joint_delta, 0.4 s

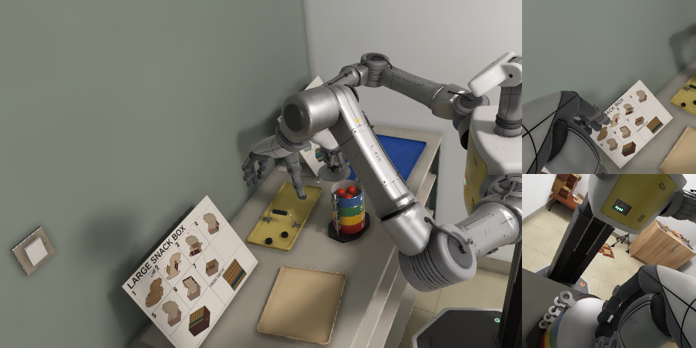R joints 83 64 -66 104 136 -91 -84, 528 -198 1052, 0 0 -100, -81 58 0, 15, tips 16 34 134, 26 65 135, 6 66 135, -11 46 60. L joints 95 76 -37 90 102 -99 15, 604 350 1392, 0 -1 -100, -87 50 0, 104, tips 9 10 133, 25 -112 135, 7 -113 135, -11 -113 131. Torso joints 701. Base. Camera 428 1164 1995, 21 -80 -56, -98 -15 -15

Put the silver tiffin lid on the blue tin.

R507471504548509456438485t500516495i498491497m500494498r500499501 L499500500501500501500500 B500500500
